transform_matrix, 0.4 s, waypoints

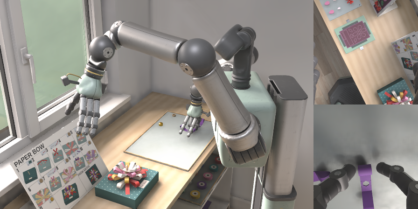R 144 -638 31, 5 6 -100, 58 81 8, 28, tips 0 -23 145, 23 99 132, 0 22 147, -23 103 129. L 589 196 550, 37 23 -90, 52 -85 -1, 126, tips 0 76 145, 23 -74 147, 0 -74 147, -23 -74 147. Base. Camera 339 1317 1167, 0 -89 -45, -100 0 -1
right matrix: -0.816 0.576 0.051 0.144 0.578 0.814 0.058 -0.638 -0.008 0.077 -0.997 0.031; gripper: 0.028; thumb: 0.000 -0.023 0.145; index: 0.023 0.099 0.132; middle: 0.000 0.022 0.147; ring: -0.023 0.103 0.129
left matrix: 0.770 0.522 0.366 0.589 0.469 -0.853 0.230 0.196 0.432 -0.005 -0.902 0.550; gripper: 0.126; thumb: 0.000 0.076 0.145; index: 0.023 -0.074 0.147; middle: 0.000 -0.074 0.147; ring: -0.023 -0.074 0.147
base: 0.000 0.000 0.000

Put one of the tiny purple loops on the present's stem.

right matrix: -0.816 0.576 0.052 0.144 0.578 0.814 0.057 -0.638 -0.010 0.077 -0.997 0.031; gripper: 0.019; thumb: 0.000 -0.019 0.145; index: 0.023 0.103 0.129; middle: 0.000 0.017 0.147
left matrix: 0.770 0.522 0.366 0.589 0.469 -0.853 0.229 0.196 0.432 -0.005 -0.902 0.550
